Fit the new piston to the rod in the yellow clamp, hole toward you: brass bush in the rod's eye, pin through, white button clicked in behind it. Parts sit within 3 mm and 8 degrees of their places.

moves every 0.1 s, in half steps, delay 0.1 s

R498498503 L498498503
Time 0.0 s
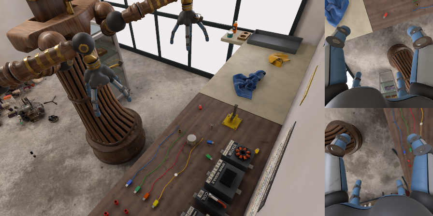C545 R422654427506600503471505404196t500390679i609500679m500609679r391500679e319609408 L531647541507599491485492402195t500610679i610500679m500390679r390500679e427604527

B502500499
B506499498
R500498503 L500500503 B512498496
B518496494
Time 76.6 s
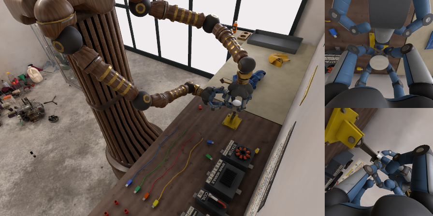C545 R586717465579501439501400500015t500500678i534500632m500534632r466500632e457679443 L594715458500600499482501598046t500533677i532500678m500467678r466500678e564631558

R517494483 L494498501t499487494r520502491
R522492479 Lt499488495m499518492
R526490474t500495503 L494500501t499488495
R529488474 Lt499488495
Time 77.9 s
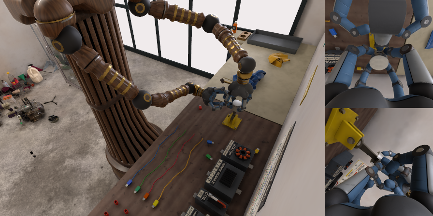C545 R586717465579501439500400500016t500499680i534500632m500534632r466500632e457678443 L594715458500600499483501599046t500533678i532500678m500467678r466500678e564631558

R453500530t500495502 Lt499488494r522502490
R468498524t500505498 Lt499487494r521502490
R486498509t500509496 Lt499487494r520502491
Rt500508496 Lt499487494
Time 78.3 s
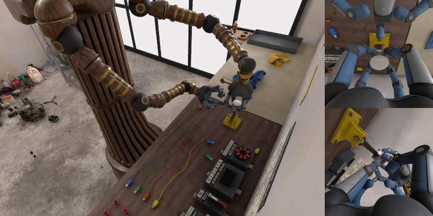C545 R579717470580501439501400500022t500493683i534500632m500534632r466500632e453681443 L594715458500600500483501598046t500533678i532500678m500467678r466501678e564631558

Lt499487494
Rt500503498e510494500 Lt499490495i489500495m499513494r516501493
R488494499503500502500 Lt500497498i496500498m500505498r505500498
R477490498507500507500 Lt500501500i501500500m500499500r499500500
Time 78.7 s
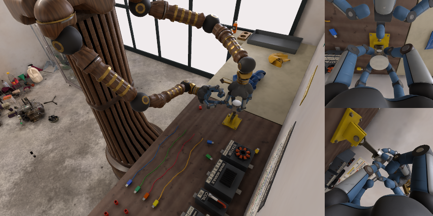C545 R579717470580501439501400499015t500500679i534500632m500534632r466500632e454681443 L594715458500600499482501598047t500533678i532500678m500467678r466501678e564631558

R461484496513500517500 Lt500501500i501500500m500499500r499500500
R449476493516500522500 Lt500501500i502500500m500498500r499500500
R441474492518502526500 Lt500502500i502500500m500498500r498500500
R440474494520502527500e461516472 Lt500506500i507500500m500494500r495500500
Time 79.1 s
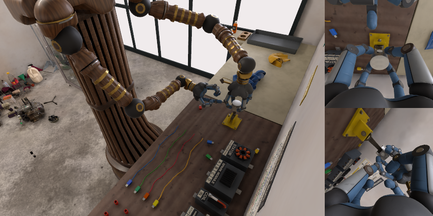C545 R570714469578519441515402489015t500500678i534500632m500534632r466500632e447685435 L594715458500600499482501598051t500536678i534500678m500465678r463500678e564631558

R440474494520500527500e466514475 L497490500t500512500i513500500m500488500r487500500
R440474494520502527500e468514482 L497480500t500511500i513500500m500488500
R442476495520502527500e474512491 L497462500t500507501i509500501
R446478493518502526500e479508495 L499446502m500495501
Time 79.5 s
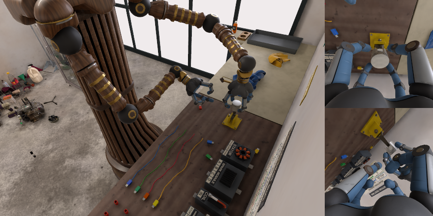C545 R557710468572544446535410474015t500500678i534500632m500534632r466500632e437689430 L594712458500600499482501598075t500548678i547500678m500453678r452500678e564630558

R457482494513502519500e488504496 L499432502
R472490497509502511500 L496426499
R486496499504502505500 L498438499e510466497
L497456498
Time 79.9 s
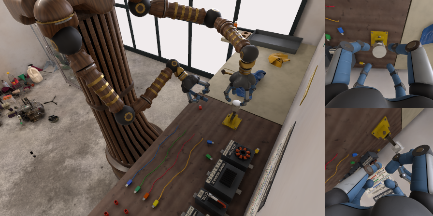C545 R549707468566557451545418465015t500500678i534500632m500534632r466500632e433691429 L594698459500600499482501598079t500549679i549500679m500450679r450500678e566624560

L498476499
R497498498500500500500
hold
hold
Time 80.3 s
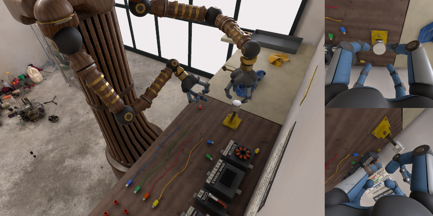C545 R549707468565557450546418465015t500500678i534500632m500534632r466500632e433691429 L594694458500600499482501598079t500549679i549500679m500450679r450500678e567620560

Rt500499501i500500501r500500501
Rt500483507i504500513m500504513r496500513
Rt500448513i524500537m500524537r476500537
Rt500421507i555500544m500555544r445500544
Rt500416494i567500529m500567529r433500529
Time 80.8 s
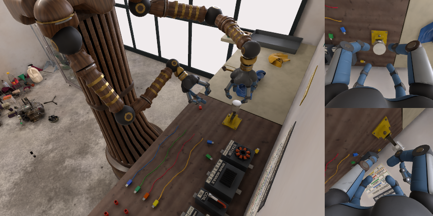C545 R549707468565557450546418465066t500464690i549500661m500549661r451501661e433691429 L594694458500600499482501598079t500549679i549500679m500450679r450500678e567620560

Rt500446489
Rt500473491i523500499m500523499r477499499
Rt500490495
Rt500495497i503500499
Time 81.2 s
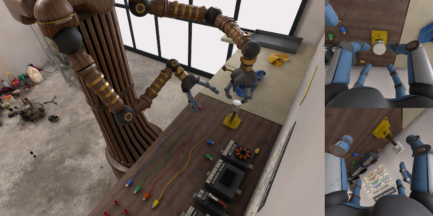C545 R549707468565557450546418465195t500394681i608500680m500608679r392500679e433691429 L594694458500600499482501598079t500549679i549500679m500450679r450500678e567620560

Rt500498499
hold
hold
hold
